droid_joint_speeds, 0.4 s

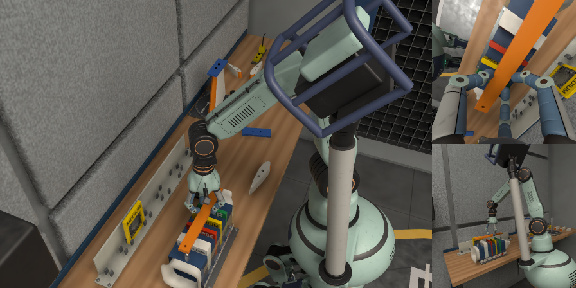R joints -31 0 122 1 48 30, 288 204 188, -4 9 -99, 100 0 -4, 32, tips 0 -28 147, 17 13 144, -18 13 145. Torso joints 227. Base. Camera -30 873 1148, 28 -67 -69, -92 -39 0

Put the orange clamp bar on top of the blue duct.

[-0.01, 0.01, 0.02, -0.04, -0.04, 0.06, 0.88, 0.000, 0.000, 0.000, -0.001, -0.003, -0.002, 0.000, 0.000, 0.000, 0.000, 0.000, 0.000, 0.000]
